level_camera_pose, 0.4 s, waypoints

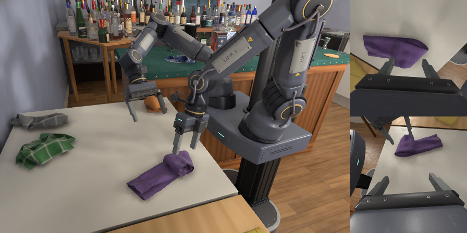R -75 412 741, 38 74 -56, -83 0 -56, 110. L 52 450 594, -17 97 -15, 71 23 66, 74. Base. Camera 1301, 2 49 87, 100 -4 0
R481603435538574444417500444110 L513612399483597485571523566074 B500500500

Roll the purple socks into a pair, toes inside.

L516619402481597483571525566085
